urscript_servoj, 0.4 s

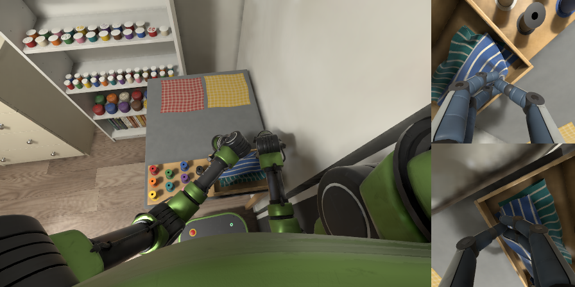R joints 5 -18 116 -16 -59 -160, 406 -284 82, 0 -5 -100, -92 39 -2, 0, tips 0 -3 142, 12 5 145, -12 7 143. L joints -52 11 86 -40 -94 -96, 418 -99 87, 0 0 -100, 81 58 0, 0, tips 0 -6 139, 12 -15 145, -12 -5 143. Torso joints 703. Base. Camera 93 -13 907, 43 -8 -90, -18 -98 0
servoj([0.0885, -0.3219, 2.0222, -0.2807, -1.0328, -2.7876]) # right
rq_move(255) # right
set_thumb([0.000, -0.003, 0.142]) # right
set_index([0.012, 0.005, 0.145]) # right
set_middle([-0.012, 0.007, 0.143]) # right
servoj([-0.9087, 0.1991, 1.5003, -0.6969, -1.6429, -1.6806]) # left
rq_move(255) # left
set_thumb([0.000, -0.006, 0.139]) # left
set_index([0.012, -0.015, 0.145]) # left
set_middle([-0.012, -0.005, 0.143]) # left
set_torso([0.703])
set_base([0.000, 0.000, 0.0000])

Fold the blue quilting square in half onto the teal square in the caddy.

servoj([0.0953, -0.3374, 1.9985, -0.2738, -0.9938, -2.7820]) # right
set_thumb([0.000, 0.019, 0.128]) # right
set_index([0.012, -0.016, 0.134]) # right
set_middle([-0.012, -0.009, 0.136]) # right
servoj([-0.9170, 0.1960, 1.4633, -0.6967, -1.6315, -1.6353]) # left
set_thumb([0.000, -0.023, 0.126]) # left
set_index([0.012, 0.006, 0.136]) # left
set_middle([-0.012, 0.011, 0.135]) # left
set_base([0.000, 0.000, -0.0002])
